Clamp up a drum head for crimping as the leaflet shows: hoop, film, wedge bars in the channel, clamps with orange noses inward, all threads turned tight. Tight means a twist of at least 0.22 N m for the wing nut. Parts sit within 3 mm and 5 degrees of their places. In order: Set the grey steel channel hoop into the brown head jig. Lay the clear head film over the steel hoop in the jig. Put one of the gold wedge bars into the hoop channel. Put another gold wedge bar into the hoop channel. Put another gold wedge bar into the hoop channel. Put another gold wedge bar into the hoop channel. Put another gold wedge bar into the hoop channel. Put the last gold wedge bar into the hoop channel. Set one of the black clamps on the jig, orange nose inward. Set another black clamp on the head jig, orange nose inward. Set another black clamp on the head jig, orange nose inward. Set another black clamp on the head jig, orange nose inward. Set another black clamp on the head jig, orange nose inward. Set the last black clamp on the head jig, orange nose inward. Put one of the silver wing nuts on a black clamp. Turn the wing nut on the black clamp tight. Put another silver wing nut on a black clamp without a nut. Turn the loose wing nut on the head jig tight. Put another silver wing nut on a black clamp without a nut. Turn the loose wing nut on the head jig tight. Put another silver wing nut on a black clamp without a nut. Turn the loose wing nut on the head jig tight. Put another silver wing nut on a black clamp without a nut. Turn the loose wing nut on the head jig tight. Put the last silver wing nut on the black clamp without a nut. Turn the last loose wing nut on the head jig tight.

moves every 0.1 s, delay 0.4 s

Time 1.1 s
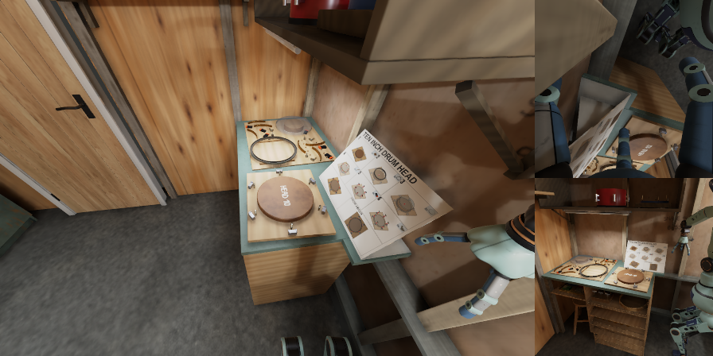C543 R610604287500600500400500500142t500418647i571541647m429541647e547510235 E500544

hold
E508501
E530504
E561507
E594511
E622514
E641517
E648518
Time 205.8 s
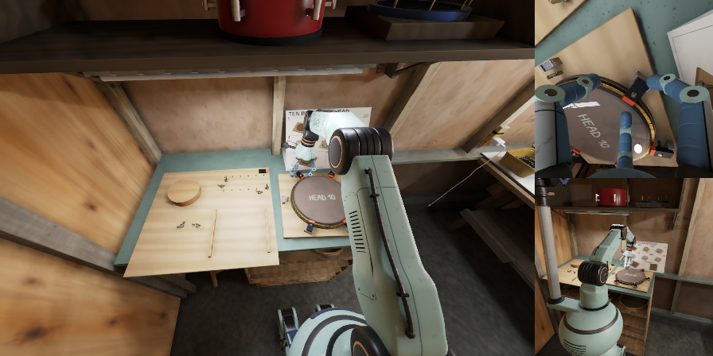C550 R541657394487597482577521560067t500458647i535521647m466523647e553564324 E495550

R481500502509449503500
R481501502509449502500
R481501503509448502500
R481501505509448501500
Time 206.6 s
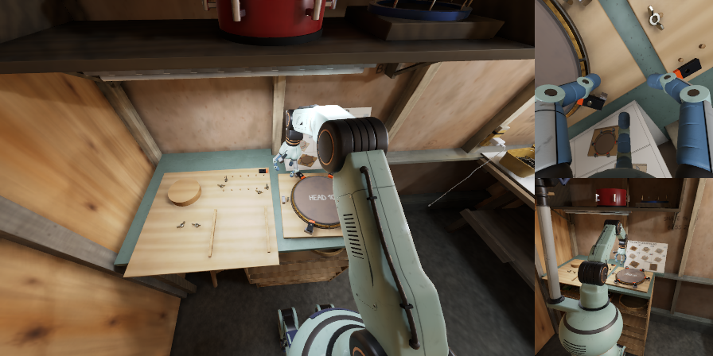C550 R525654395493600496444500583068t500458647i536521647m464521647e544557319 E495550

R480505511507448496500
R480505512507447495500
R480506513507447494500
R481506513507448493500
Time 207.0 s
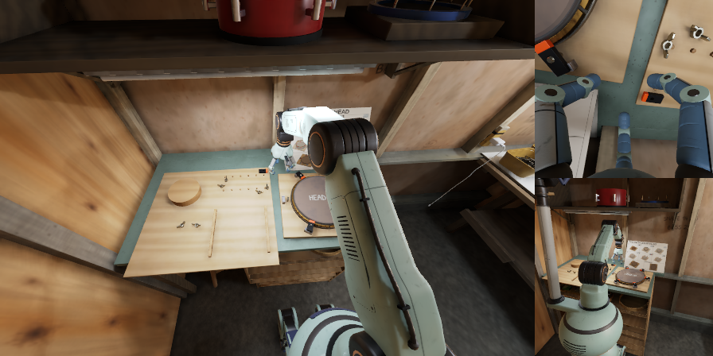C550 R516655399495600504400495508068t500458647i536521647m464521647e538559319 E495550

R481505512506449493500
R481505513506450492500
R482505512506454492500
R487504509505465493500
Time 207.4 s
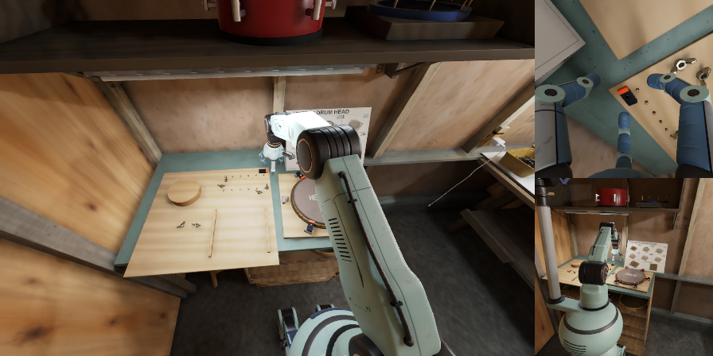C550 R507658405498599512425506434068t500458647i536521647m464521647e533564320 E495550

R492503505503477495500
R496501503501488497500
hold
hold
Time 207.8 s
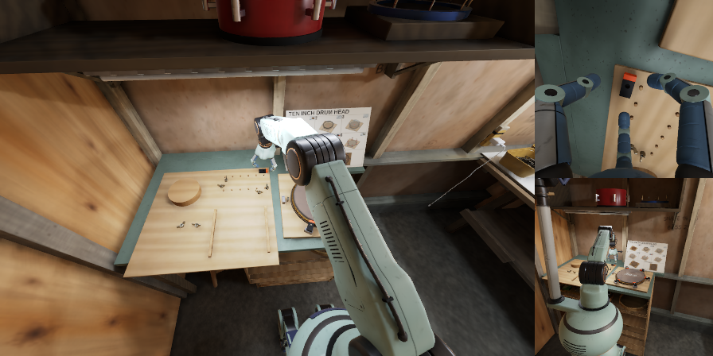C550 R500659410499598518481518403068t500458647i536521647m464521647e529569321 E495550

hold
R500511503
R500522506500499500500
R501523505
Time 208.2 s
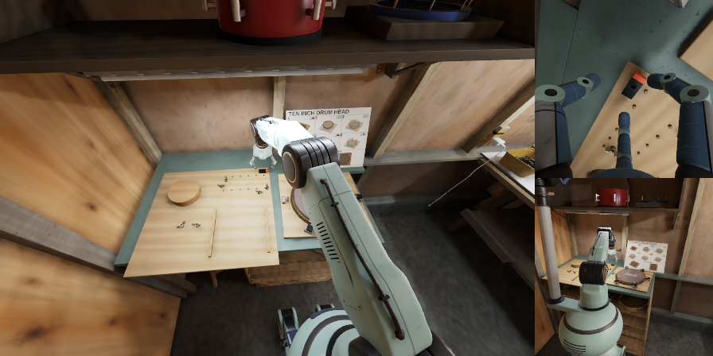C550 R498660411500598520504520402068t500458647i536521647m464521647e528571321 E495550

R500518502
R500510500
R500503500
hold
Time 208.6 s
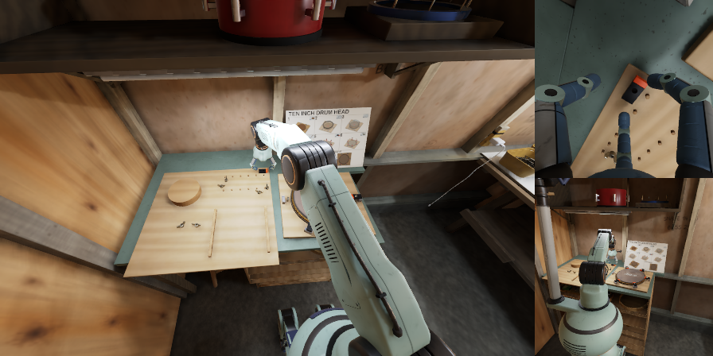C550 R498665413500598520504520402068t500458647i536521647m464521647e527576323 E495550

Rt500505500i495497500m505497501
Rm508495501
Rt500505500m504497501
R500503501t500506500i499499500m505497500
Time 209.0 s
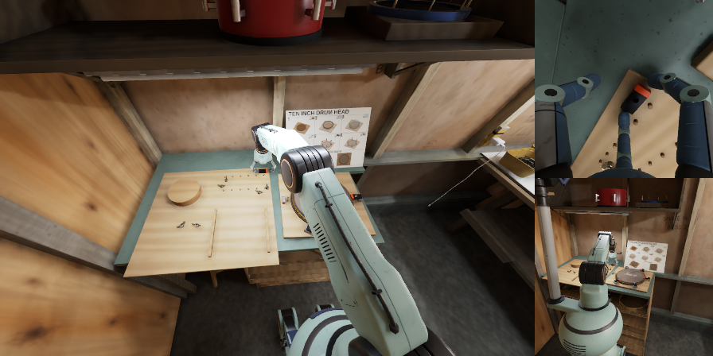C550 R498669413499598520504520402067t500458647i536521647m464521646e527579324 E495550

Rt500506500m504498500
Rt500503499i495497499m505497499
Rt500503499i491495498m508496498
Rt500502499
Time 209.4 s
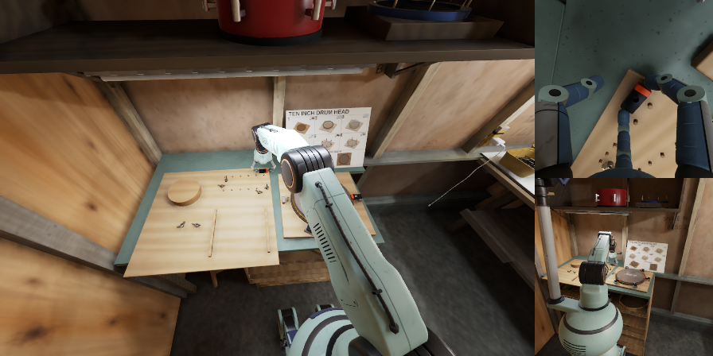C550 R498669413499598520504520402058t500464647i533519647m469518647e527579324 E495550

R500501500
Ri492497498
Rm504499499
hold
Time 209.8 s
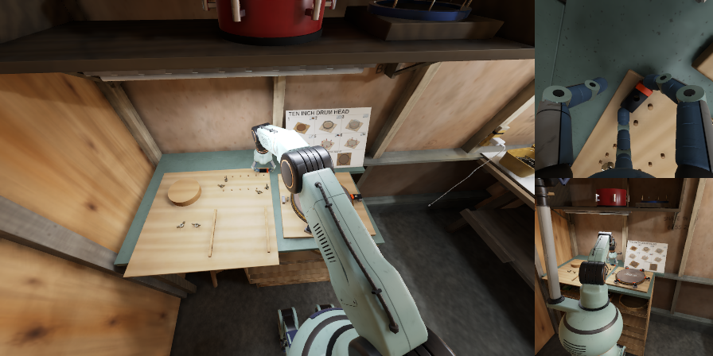C550 R498670413499598520504520402050t500468646i533517647m473515646e527580324 E495550

hold
R500490499
R503478495
R511471480499501501500
R521471465497502501500
R527475455497502500500
R529481450497502500500
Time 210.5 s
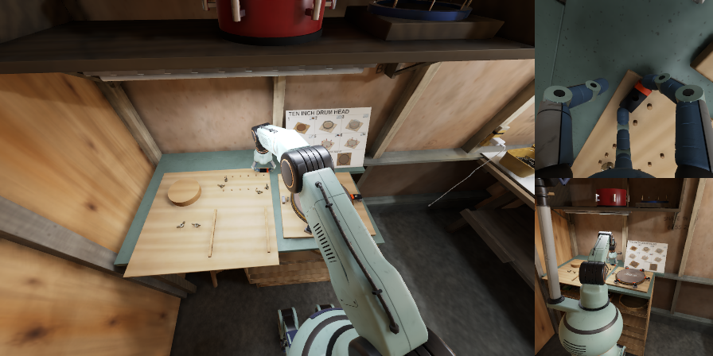C550 R498668413499598520504520402048t500469646i531516646m473514646e527578323 E495550

R531489448
R531496447499500499500
R530501448501499499500
R528504451502498499500
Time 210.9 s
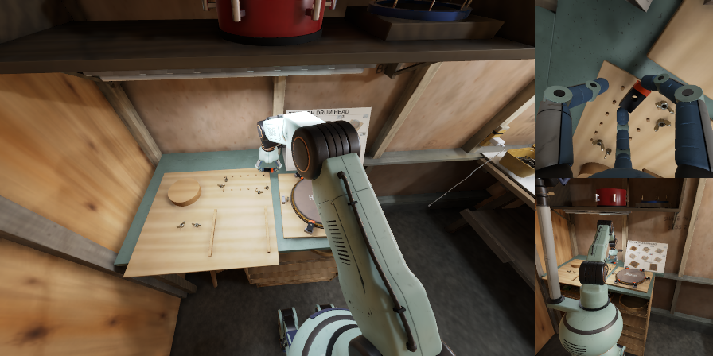C550 R506657400499598519502519402048t500469646i531516646m472514646e532555316 E495550

R522505463
R515504475500499499500
R507503488
R502501496500500500500
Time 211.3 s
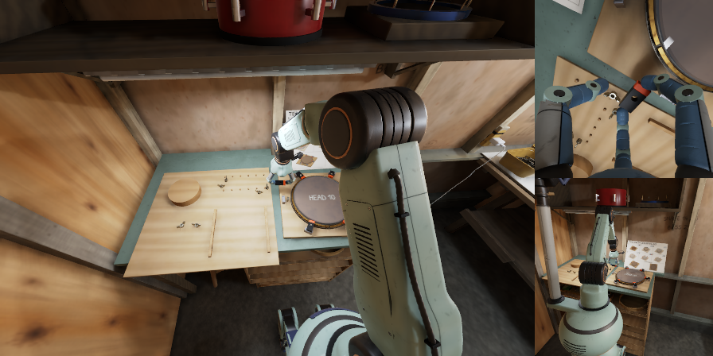C550 R519654377499598519502519402048t500469646i531516646m472514646e540536303 E495550

hold
hold
R499506500499499500500
R498511500
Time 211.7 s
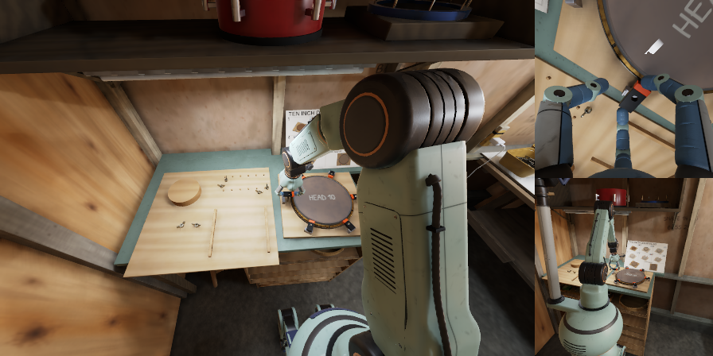C550 R526656366499598521504521402048t500469646i531516646m472514646e543530297 E495550

R498511500499499500500
R499507500
hold
hold
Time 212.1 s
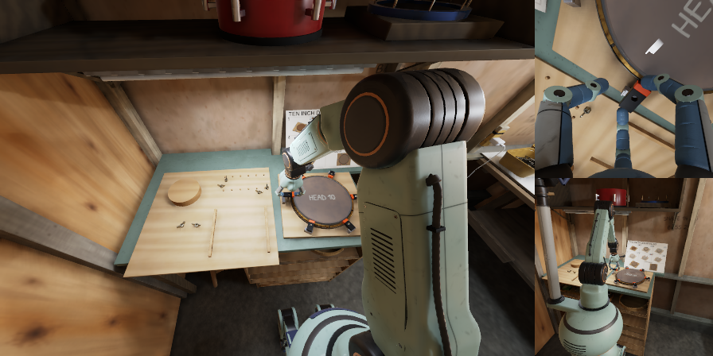C550 R526657365499598520504520402048t500469646i531516646m472514646e543530298 E495550

hold
R500501500500500498500
R499502500500500496500
R499503500500500495500
